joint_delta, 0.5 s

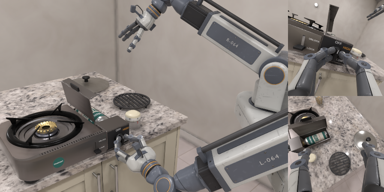R joints 30 116 72 26 -82 42, 597 -357 1229, 65 13 -74, 34 -93 13, 126, tips 0 -75 146, 12 74 147, -12 74 147. L joints -1 55 16 120 -61 -26, 561 -27 969, 63 -77 8, -75 -58 32, 10, tips 0 15 145, 12 -9 145, -12 -16 146. Torso joints 690. Camera 440 711 1457, 7 -91 -40, -100 -8 2

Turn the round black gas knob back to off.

L521497495473479508516t500505500i500490501m500490501
